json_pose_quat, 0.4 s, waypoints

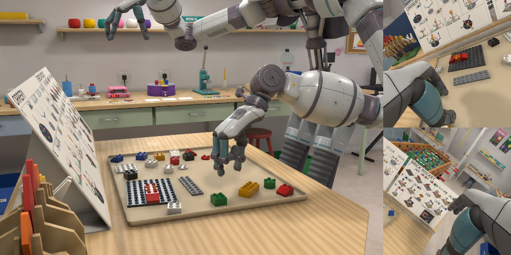R 650 -300 428, 0 0 -100, 100 0 0, 119, tips 21 -14 152, 30 130 154, 6 130 155. L 571 337 69, 1 -1 -100, -97 -26 -1, 23, tips 21 -28 153, 22 -89 155, 9 -54 93. Camera 1064 1140 390, -42 -88 -22, -90 43 -1
{"right": {"position": [0.650, -0.300, 0.428], "rotation": [0.001, 0.707, 0.708, 0.000], "gripper": 0.119, "thumb": [0.021, -0.014, 0.152], "index": [0.030, 0.130, 0.154], "middle": [0.006, 0.130, 0.155]}, "left": {"position": [0.571, 0.337, 0.069], "rotation": [0.001, -0.793, 0.609, -0.007], "gripper": 0.023, "thumb": [0.021, -0.028, 0.153], "index": [0.022, -0.089, 0.155], "middle": [0.009, -0.054, 0.093]}}

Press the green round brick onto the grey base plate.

{"right": {"position": [0.650, -0.300, 0.427], "rotation": [0.001, 0.707, 0.708, -0.001]}, "left": {"position": [0.462, 0.375, 0.056], "rotation": [-0.002, -0.861, 0.508, 0.000], "gripper": 0.024, "thumb": [0.022, -0.027, 0.154], "index": [0.023, -0.089, 0.155], "middle": [0.008, -0.055, 0.092]}}
